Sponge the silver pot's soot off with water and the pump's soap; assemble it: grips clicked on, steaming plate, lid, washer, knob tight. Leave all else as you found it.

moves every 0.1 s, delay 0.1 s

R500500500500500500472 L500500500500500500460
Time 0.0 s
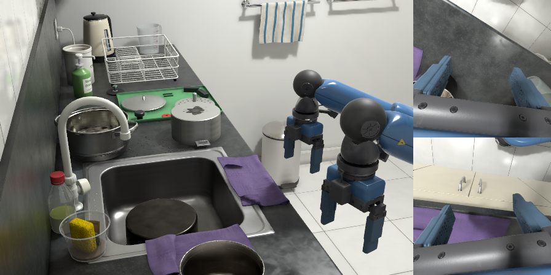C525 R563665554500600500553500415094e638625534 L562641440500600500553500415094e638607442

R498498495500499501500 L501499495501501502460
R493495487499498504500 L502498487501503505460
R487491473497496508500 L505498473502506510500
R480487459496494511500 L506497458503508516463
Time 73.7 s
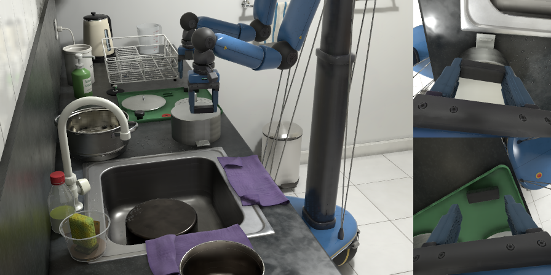C525 R482666750500600500600500490070e556622777 L495653620499600500401499485063e563617660

L500515482500494499500
L499515495
L499511502499499500500
hold
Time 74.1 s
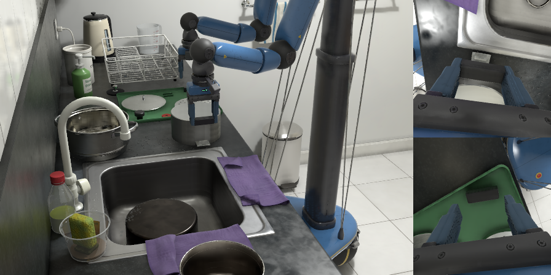C525 R482666750500600500600500490070e556623777 L495659613500600500403500477063e561615655

L500501501
hold
hold
R500504500500500500505
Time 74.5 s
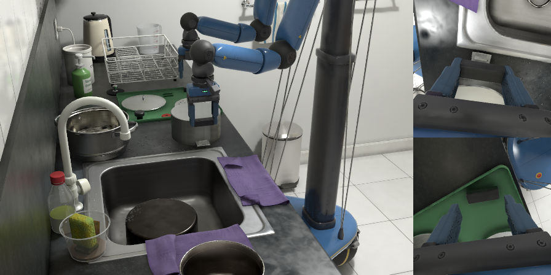C525 R482666750500600500600500490070e556623777 L495659614500600500403500477063e561615656

R500509499
R500516499
R500520498
R500519498
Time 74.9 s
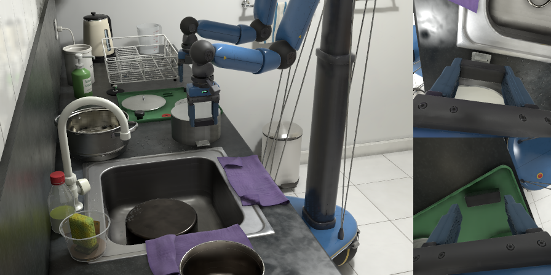C525 R482671750500600500600500490073e557623777 L495659614500600500403500477063e561615656

R500517499
R501514500
R501512500
R500509500
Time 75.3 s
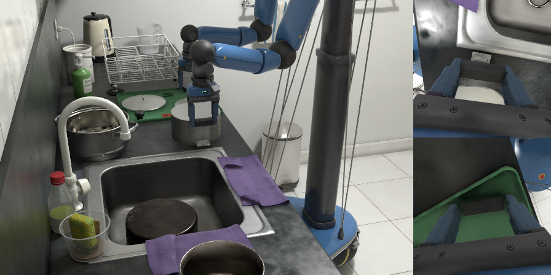C525 R482679750500600500600500490075e557623777 L495659614500600500403500477063e561615656

R500505500500500500460
R500502500500500500460
R500500500500500500460
R500500500500500500460
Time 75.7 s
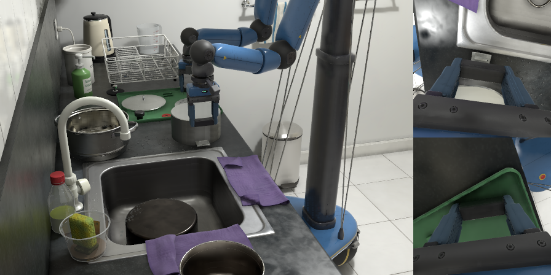C525 R482681749500600500600500490063e557623777 L495659614500600500403500477063e561615656

R500498500500500500490
R500493500500500500490
R500486499500500501490
R500475494500499500500
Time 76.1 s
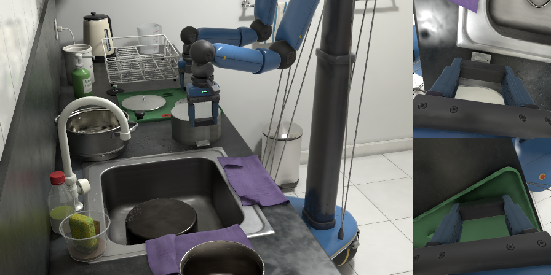C525 R482679749500600500600500490063e557623777 L495659614500600500403500477063e561615656

R500465488500498500500
R500462476500496500500
R501465465500495499500
R500475456500494499500
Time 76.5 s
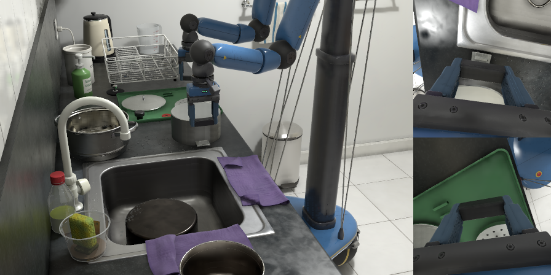C525 R482664742500600500600500494063e554622775 L495659614500600500403500477063e561615656

R500486449500494500500
R500495445499493500500
R500499443499493500500
R501501442499494500500
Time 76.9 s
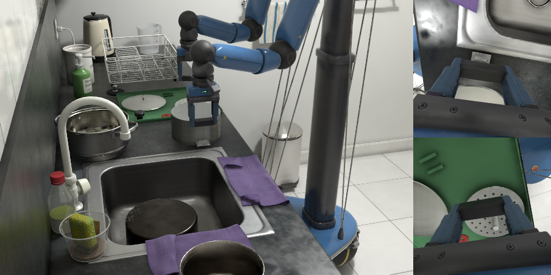C525 R482659719500600500600500505063e546619766 L495659614500600500403500477063e561615656

R501501441499494500500
R500500441499493500500
R500500442500493500500
R500501445500494500500
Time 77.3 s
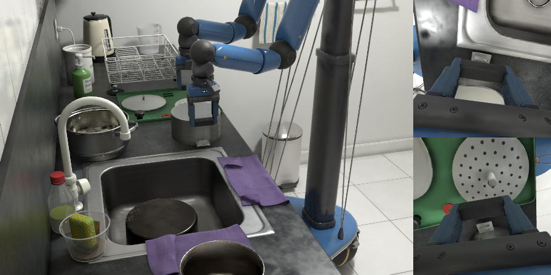C525 R482659692500600500599500515063e538613751 L495659614500600500403500477063e561615656

R500501449499495500500
R500500461499496501500
R500499476499497501500
R500500489
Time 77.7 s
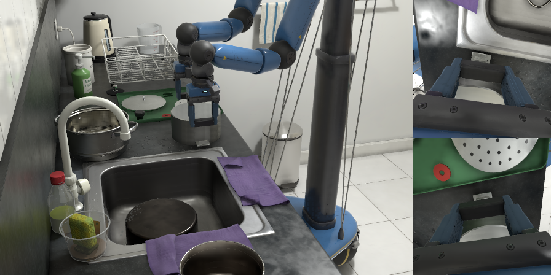C525 R482659672500600501598500522063e532603736 L495660613500600500403500477063e561615656

hold
hold
hold
hold
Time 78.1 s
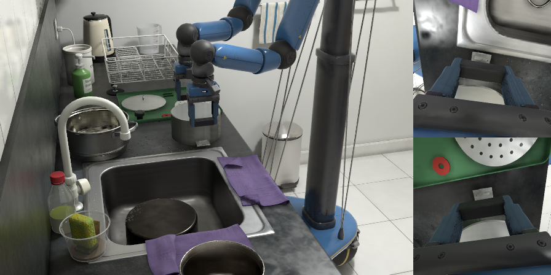C525 R482659671500600500597500522063e531601734 L495659614500600500403500477063e561615656

hold
B500501500
R501499503 L501499503 B501502500
R502499505 L503499505 B503504500
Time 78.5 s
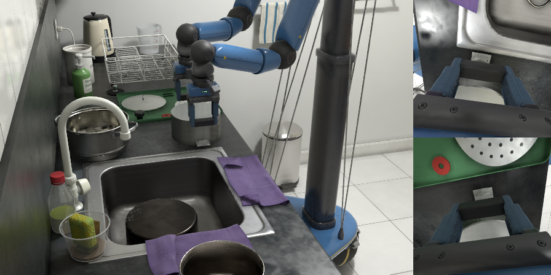C525 R482659671500600500597500522063e531601734 L495659614500600500403500477063e561615656

R503500507 L504500507 B505506500
R504501508 L504501508 B506508500
R505501509 L504501509 B507509500
R506500511 L505500511 B508510500
